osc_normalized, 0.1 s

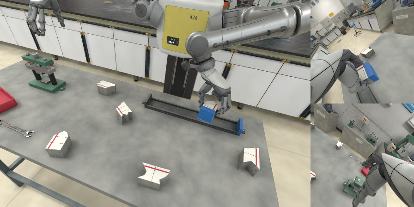R 472 -483 283, 0 0 -100, 100 0 0, 104, tips 9 -10 133, 25 112 135, 7 113 135, -11 113 131. L 506 213 127, 6 -1 -100, -20 -98 -1, 43, tips 14 -21 134, 26 -81 135, 8 -81 135, -11 -47 60. Base. Camera 1003 157 520, -72 -22 -65, -35 93 7

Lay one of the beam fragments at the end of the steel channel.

[0.000, 0.000, 0.000, 0.000, 0.000, 0.000, -1.00, 0.000, 0.000, 0.000, 0.000, 0.000, 0.000, 0.000, 0.000, 0.000, 0.000, 0.000, 0.000, -0.031, 0.040, 0.001, -0.010, 0.001, 0.196, 0.45, 0.000, 0.000, 0.000, 0.000, 0.000, 0.000, 0.000, 0.000, 0.000, 0.000, 0.000, 0.000, 0.000, 0.000, 0.000]
